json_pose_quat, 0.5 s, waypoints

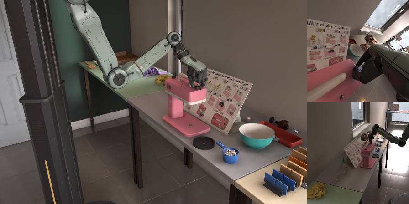R 597 170 1070, 0 0 -100, 89 -46 0, 10, tips 20 36 148, 21 77 149, 8 53 78, -14 51 69. Base. Camera 405 -1178 1549, -2 92 -39, 100 1 -3
{"arm": {"position": [0.597, 0.170, 1.070], "rotation": [0.001, -0.854, -0.521, -0.002], "gripper": 0.010, "thumb": [0.020, 0.036, 0.148], "index": [0.021, 0.077, 0.149], "middle": [0.008, 0.053, 0.078], "ring": [-0.014, 0.051, 0.069]}, "base": [0.000, 0.000, 0.000]}

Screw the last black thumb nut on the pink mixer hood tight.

{"arm": {"position": [0.598, 0.170, 1.071], "rotation": [-0.001, -0.828, -0.560, 0.003], "gripper": 0.011, "thumb": [0.020, 0.035, 0.148], "index": [0.021, 0.078, 0.149], "middle": [0.008, 0.054, 0.078]}}
